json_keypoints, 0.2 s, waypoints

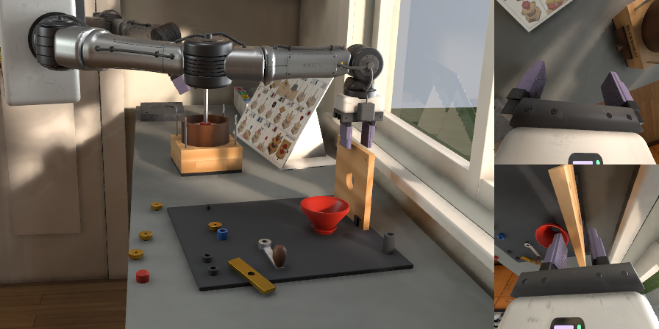R 627 -574 187, -1 0 -100, 100 -10 -1, 38. L 464 180 180, 37 -33 -87, -67 -75 0, 94. Base. Camera -89 -1795 563, 34 89 -30, 94 -35 2
{"right": {"points": [628.1, -573.5, 306.7, 598.7, -570.7, 186.9, 656.2, -576.4, 186.5]}, "left": {"points": [418.7, 220.4, 284.2, 425.6, 137.9, 180.4, 501.5, 223.0, 180.4]}, "base": [0.0, 0.0, 0.000]}

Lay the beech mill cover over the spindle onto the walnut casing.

{"right": {"points": [627.8, -573.7, 295.8, 598.9, -570.5, 175.9, 656.4, -575.9, 175.8]}, "left": {"points": [418.5, 220.2, 284.6, 425.2, 137.7, 180.6, 501.5, 222.4, 180.9]}, "base": [-0.3, 0.1, 0.000]}
